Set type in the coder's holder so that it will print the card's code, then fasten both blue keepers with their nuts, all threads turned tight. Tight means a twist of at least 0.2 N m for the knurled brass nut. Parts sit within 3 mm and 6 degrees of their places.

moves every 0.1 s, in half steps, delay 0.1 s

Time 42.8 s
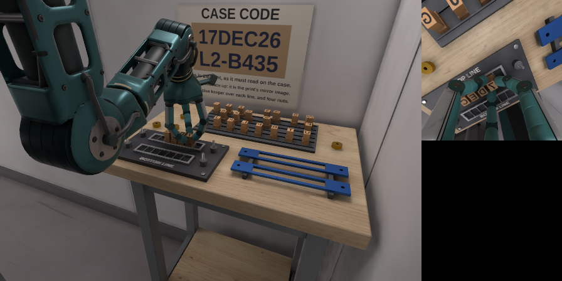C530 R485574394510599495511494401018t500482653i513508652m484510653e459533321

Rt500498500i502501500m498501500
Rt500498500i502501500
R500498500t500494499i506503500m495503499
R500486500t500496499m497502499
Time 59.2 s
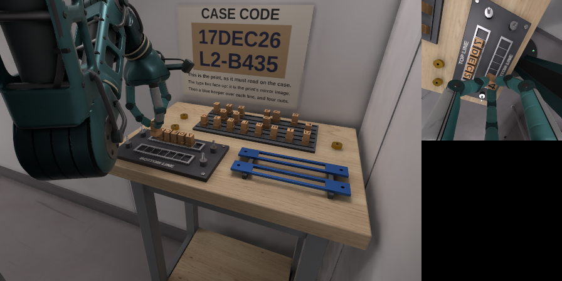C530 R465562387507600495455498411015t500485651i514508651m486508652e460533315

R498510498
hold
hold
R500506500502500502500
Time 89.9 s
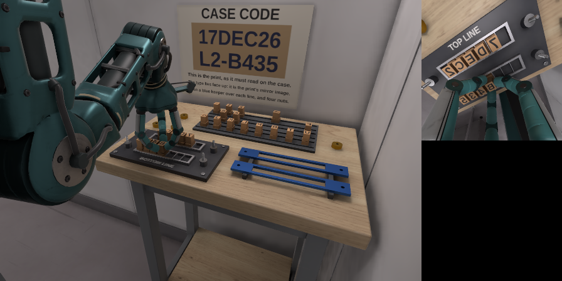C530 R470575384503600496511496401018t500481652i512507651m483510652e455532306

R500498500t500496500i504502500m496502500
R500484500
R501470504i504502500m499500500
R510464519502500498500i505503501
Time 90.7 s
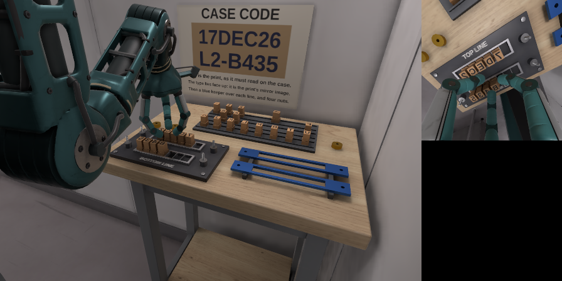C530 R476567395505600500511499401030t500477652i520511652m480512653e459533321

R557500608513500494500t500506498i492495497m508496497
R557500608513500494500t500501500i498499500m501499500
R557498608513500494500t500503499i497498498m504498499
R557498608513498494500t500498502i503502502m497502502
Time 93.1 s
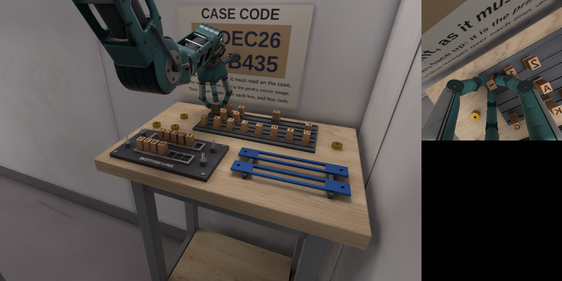C530 R504575451514597520512518402019t500481653i513508653m483510653e474523360

Rt500508497i494496496m507496496
R500502500t500509497m509495496
hold
hold
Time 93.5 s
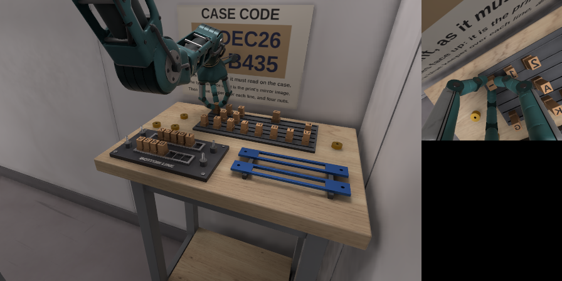C530 R504575451514597520512518402017t500482653i512507652m484509652e474523360

hold
R500486500
R500470500
R498450498
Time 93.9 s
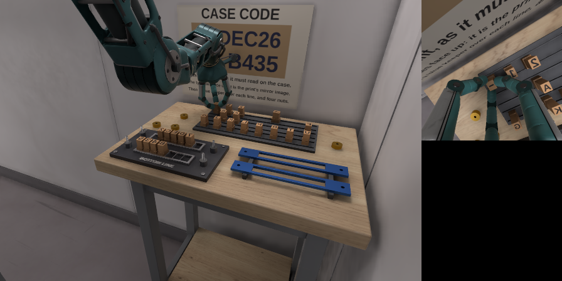C530 R504573450514597520512518402017t500482653i512507652m484509652e474523360

R496442487
R483454461
R471474432i494496497m509494496
R461490410t500509496i493496496m510493495
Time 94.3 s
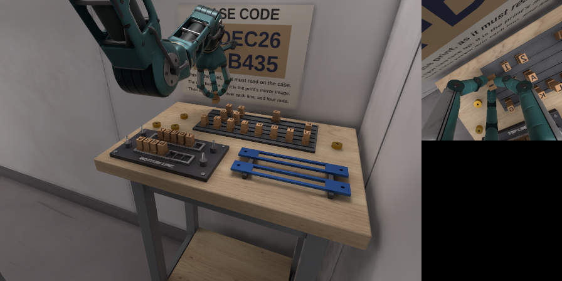C530 R501563445514597520512518402017t500482653i512507652m484509652e471526354

R457498400500498502500t500510495i492495495m511492494
R453502395m511493494
R455502395m511492495
R455502395i492496496m511492494
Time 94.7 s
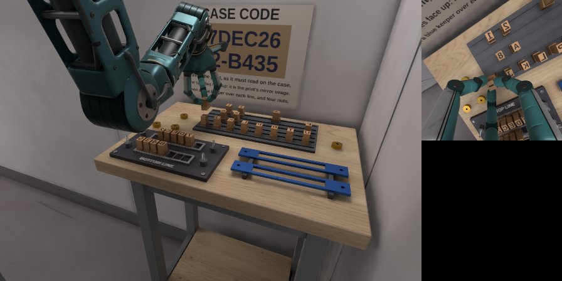C530 R492562424514597521513519403016t500483652i511507651m484509652e464532334

R453502395498498502500
R453502395m511492494
R453502395m511492494
R455502397500500502500m511492494
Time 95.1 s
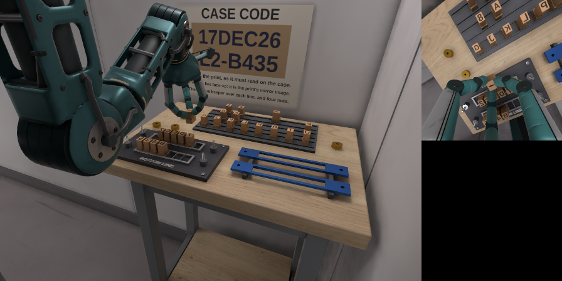C530 R483562401513597521513519403016t500483652i512507651m484509652e455533311

R464500417m511492494
R481500457m511492494
R495502489m511492494
Rt500507497i496498498m508494496
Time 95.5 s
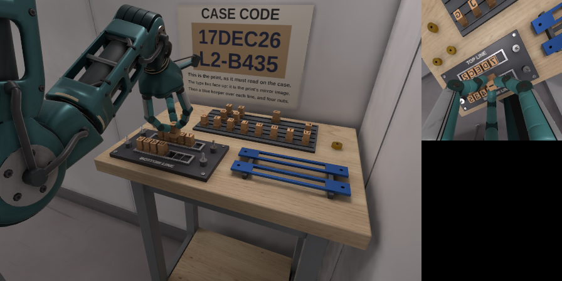C530 R477562387513597521513519403016t500483652i512507651m484509652e451530299

Rm508494496
Rm508493496
Rm508493496
R498498498m508493495
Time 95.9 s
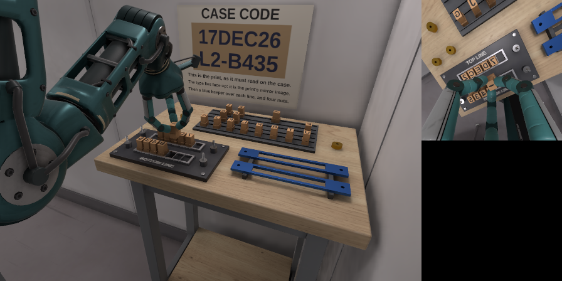C530 R477563387512597520513519403017t500483652i512507652m484509652e451530299

Rm508493495
Rm508493495
Ri496498499m508493496
Rm508493496
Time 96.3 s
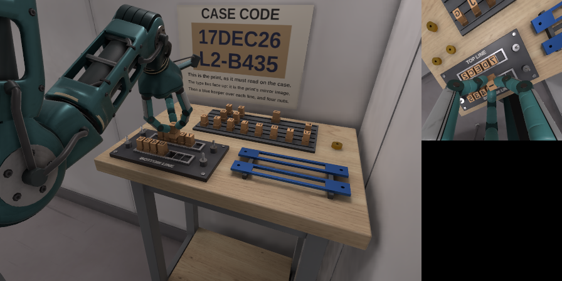C530 R477562387512597520513519403017t500483652i512507652m484509652e451530299

Rm508493495
Rm508493495
R498500502500498500500i496498498m508493496 B500500498
Rm508493496 B500500496
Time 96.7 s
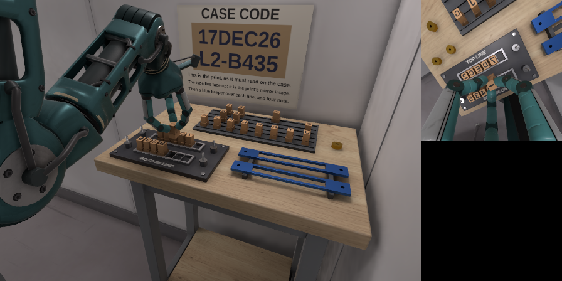C530 R477562387512597520513519403017t500483652i512507652m484509652e451530299

R496500501m508493496 B500500493
R496500501500498500500i496498498m509493495 B500500491
R494500501i496498498m509493495 B500500488
R492500503500498500500i496498498m509493495 B500500487
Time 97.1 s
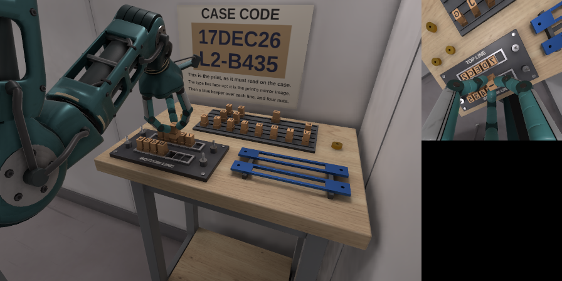C530 R477562387512597520513519403017t500483652i512507652m484509652e451530299

R487500504500496500500i496498498m509493495 B500500485
R487500506500494500500i496498498m509493495 B500500483
R485500506500494500500i496498498m509493495 B500500481
R483500508500494500500i496499498m509493495 B500500480
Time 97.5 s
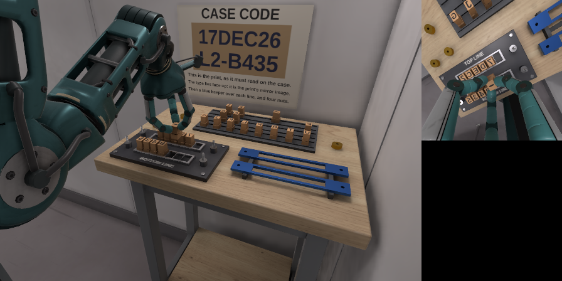C530 R479563386513597520511519402017t500483652i512507652m484509652e452530298

R481498508500492500500m509493495 B500500479
R479498509500492500500m509493495 B500500478
R477500509500492502500i496499498m509493495 B500500477
R476500511500492502500i496499498m509493495 B500500477
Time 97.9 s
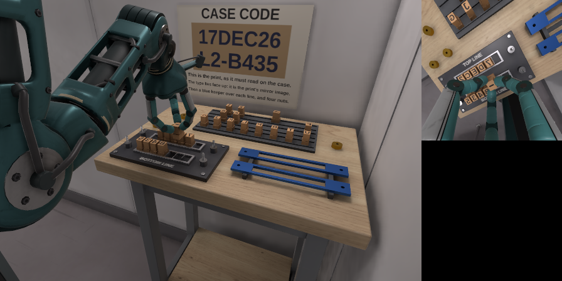C530 R479562386513597520510519402017t500483652i512507652m484509652e453530298

R476500511500490500500i496499498m509493495 B500500476
R474500511500490500500i496499498m509493495 B500500476
R474500511502490500500m509492495 B500500475
R474500511502490500500i496499499m509492495 B500500476
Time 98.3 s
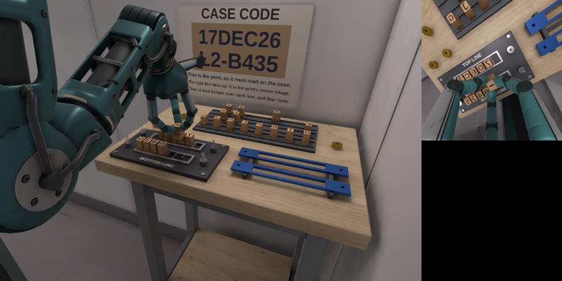C530 R480562386513597520510518402017t500483652i512507652m484509652e455531297

R474500511500490500500i496499499m509492495 B500500476
R474500511500492502500i496499499m509492495 B500500477
R474500511500492502500i496499498m509492495 B500500478
R474500511500490500500i496499498m509492495 B500500479
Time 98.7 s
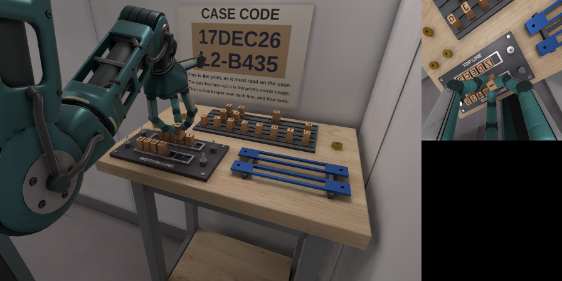C530 R480562386513597520510519402017t500483652i512507652m484509652e456531297

R474500511500490500500i496499498m509492495 B500500480
R477500509500492500500i496499498m509492495 B500500482
R479500509500492500500i496499499m509492495 B500500483
R481500510500492500500i496499499m509492495 B500500485
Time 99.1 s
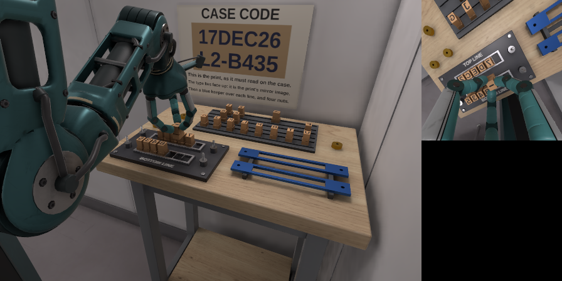C530 R479562386513597520511519402017t500483652i512507652m484509652e458531297

R483500508500494500500i496499499m509492495 B500500487
R483498506500494500500i496499498m509492495 B500500489
R485498506500494502500i496499498m509492495 B500500491
R487500506500496502500i496499498m509492495 B500500493
